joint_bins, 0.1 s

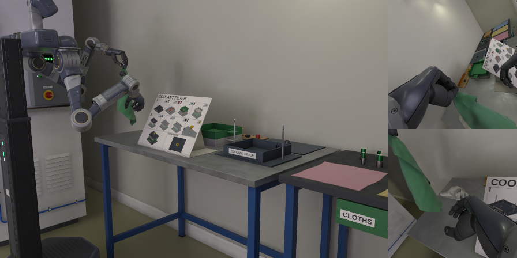R joints 88 29 -65 110 75 -84 11, 420 -216 1061, -6 71 -70, 100 9 0, 29, tips 15 25 125, 21 69 125, 4 69 125, -12 69 122, -28 71 109. L joints 5 63 -26 102 46 -90 4, 509 -37 1277, 28 -32 -91, -58 69 -42, 0, tips 18 -46 121, 22 -52 126, 5 -43 124, -12 -47 122, -27 -49 109. Torso joints 682. Base. Camera -669 -1868 1270, 68 71 -17, 72 -69 -1

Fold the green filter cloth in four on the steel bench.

128 128 128 128 128 128 128 78 128 128 128 128 128 128 128 128 128 128 128 128 128 128 128 126 139 131 123 131 123 131 0 128 128 128 128 128 128 128 128 128 128 128 128 128 128 128 128 128 128 128
